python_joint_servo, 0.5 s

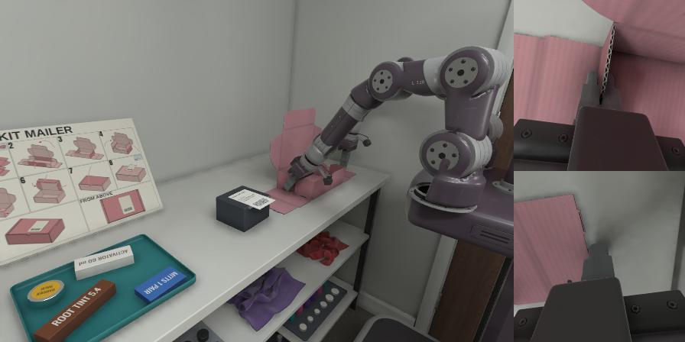R joints 14 36 28 78 2 34 -16, 515 -296 24, 8 0 -100, 1 -100 0, 0. L joints -14 3 83 58 -76 8 88, 534 105 25, 57 0 -82, 1 -100 0, 7. Torso joints 630. Base. Camera -14 902 423, 62 -70 -34, -74 -67 4
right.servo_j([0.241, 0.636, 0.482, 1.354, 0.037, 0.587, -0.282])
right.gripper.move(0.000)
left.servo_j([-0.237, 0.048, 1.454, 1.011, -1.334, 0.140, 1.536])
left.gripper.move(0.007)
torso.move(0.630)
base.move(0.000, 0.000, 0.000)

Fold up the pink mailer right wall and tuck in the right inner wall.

right.servo_j([0.243, 0.667, 0.494, 1.341, 0.034, 0.554, -0.282])
left.servo_j([-0.237, 0.063, 1.450, 1.003, -1.333, 0.140, 1.535])
left.gripper.move(0.000)
